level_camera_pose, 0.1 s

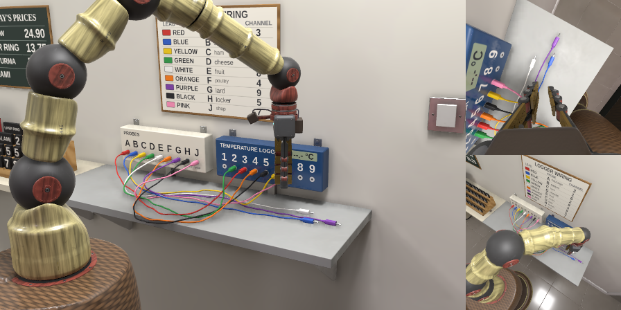R 123 435 1272, 0 100 1, -4 1 -100, 22. Base. Camera 549, -1 28 96, 100 3 0
R531609568500600501496501400022 B500500500

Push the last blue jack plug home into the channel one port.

R539614563500600500467500406022
